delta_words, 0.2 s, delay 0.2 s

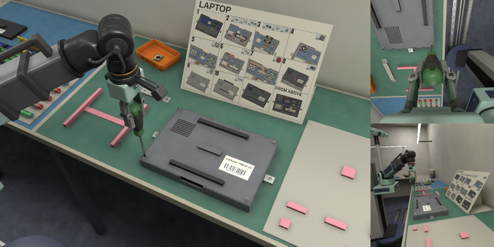R -160 619 592, 0 100 0, -49 0 -87, 31. Base. Camera 820, -4 74 67, 100 6 0

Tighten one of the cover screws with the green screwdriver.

R left 1 down 3 away 3 cw 55 close 9 B500500500
